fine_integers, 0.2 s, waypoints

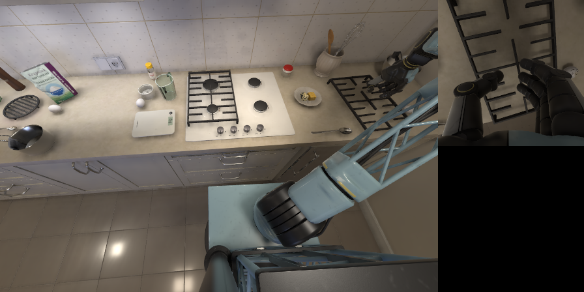R 637 -657 118, 22 -17 -96, -18 -97 13, 30, tips 0 -28 176, 30 26 178, 0 25 178, -30 25 178. Base. Camera 6 200 713, 49 -2 -87, -5 -100 0
63750,-65692,11786,29565,-2462,3566,2992,0,-2772,17584,3034,2559,17798,0,2550,17823,-3034,2509,17805,0,0,0

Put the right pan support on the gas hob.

65113,-67773,10714,30599,-294,2592,2994,0,-2744,17596,3034,2587,17807,0,2562,17841,-3034,2540,17814,9,-1,1
